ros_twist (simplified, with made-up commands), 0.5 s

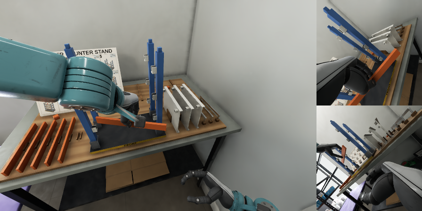R 324 -161 809, 7 100 2, 100 -7 -2, 37, tips 16 21 124, 21 73 125, 4 73 125. L 493 -16 990, 10 8 -99, -88 48 -5, 2, tips 18 -40 122, 23 -57 123, 5 -57 122. Base. Head -16 38. Camera 191 -24 1279, 76 -22 -61, -27 -96 0

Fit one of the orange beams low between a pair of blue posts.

right_twist: {linear: {x: 0.000, y: 0.000, z: 0.000}, angular: {x: 0.00, y: 0.00, z: 0.00}}
right_gripper: {position: 0.037}
right_thumb: {thumb_x: 0.000, thumb_y: 0.000, thumb_z: 0.000}
right_index: {index_x: 0.000, index_y: 0.000, index_z: 0.000}
right_middle: {middle_x: 0.000, middle_y: 0.000, middle_z: 0.000}
left_twist: {linear: {x: 0.139, y: 0.049, z: 0.001}, angular: {x: 0.00, y: -0.01, z: 0.24}}
left_gripper: {position: 0.000}
left_thumb: {thumb_x: 0.000, thumb_y: 0.000, thumb_z: 0.000}
left_index: {index_x: 0.000, index_y: 0.000, index_z: 0.000}
left_middle: {middle_x: 0.000, middle_y: 0.000, middle_z: 0.000}
cmd_vel: {linear: {x: 0.000, y: 0.000}, angular: {z: 0.000}}
head: {pan: 0.00, tilt: 0.00}
